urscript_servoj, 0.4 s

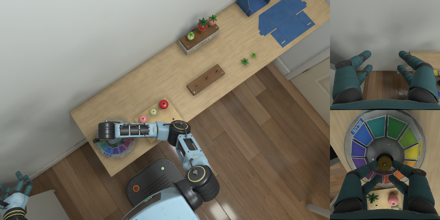R joints 39 17 -55 96 42 -105 69, 432 -53 69, 0 0 -100, 98 -20 0, 26, tips 18 -21 132, 19 21 131, -19 16 130, -19 -16 130. L joints 13 12 21 143 24 -104 87, 470 329 323, 82 0 -58, 0 -100 0, 58, tips 19 37 131, 19 -37 131, -19 -37 131, -19 37 131. Torso joints 742. Base. Camera 226 -184 1213, 15 -12 -98, -59 -81 1
servoj([0.6785, 0.2946, -0.9535, 1.6820, 0.7310, -1.8341, 1.1979]) # right
rq_move(196) # right
set_thumb([0.018, -0.021, 0.132]) # right
set_index([0.019, 0.021, 0.131]) # right
set_middle([-0.019, 0.016, 0.130]) # right
set_ring([-0.019, -0.016, 0.130]) # right
servoj([0.2228, 0.2071, 0.3741, 2.5023, 0.4139, -1.8163, 1.5186]) # left
rq_move(124) # left
set_thumb([0.019, 0.037, 0.131]) # left
set_index([0.019, -0.037, 0.131]) # left
set_middle([-0.019, -0.037, 0.131]) # left
set_ring([-0.019, 0.037, 0.131]) # left
set_torso([0.742])
set_base([0.000, 0.000, 0.0000])

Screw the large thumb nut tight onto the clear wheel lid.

servoj([0.5128, 0.1578, -0.7949, 1.7110, 0.4957, -1.9430, 2.0626]) # right
rq_move(230) # right
set_thumb([0.018, -0.018, 0.131]) # right
set_index([0.019, 0.019, 0.131]) # right
set_middle([-0.019, 0.018, 0.131]) # right
set_ring([-0.019, -0.018, 0.131]) # right
servoj([0.2227, 0.2073, 0.3717, 2.4995, 0.4118, -1.8137, 1.5187]) # left
rq_move(122) # left
set_middle([-0.019, -0.038, 0.130]) # left
set_ring([-0.019, 0.038, 0.130]) # left
set_base([0.000, 0.000, 0.0001])
